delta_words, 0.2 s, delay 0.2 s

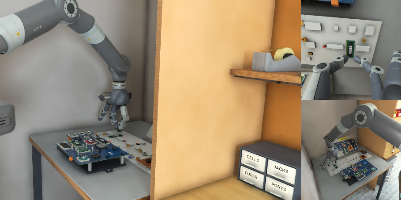R -135 380 1382, 0 100 0, -60 0 80, 15, tips 0 -20 176, 30 122 159, 0 18 178, -30 124 158. Base. Camera 437, 1 18 98, 100 -4 0

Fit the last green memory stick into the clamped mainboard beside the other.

R right 1 down 17 close 1t500500500i500503497m500500500r500500500 B500500500
